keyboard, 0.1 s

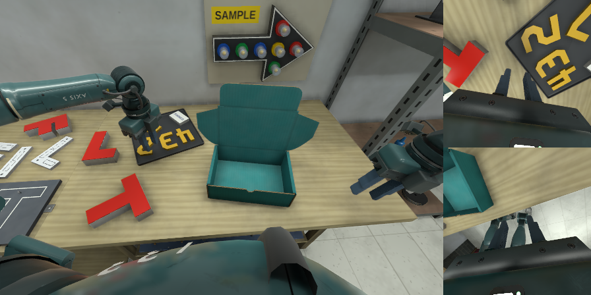R 327 367 218, -26 97 3, 96 26 -13, 40. L -227 416 419, -2 100 2, 41 0 91, 27. Base. Head 15 46. Camera 509, 0 72 69, 100 0 0

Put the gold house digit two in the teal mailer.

L> a4 f2 w4 q4
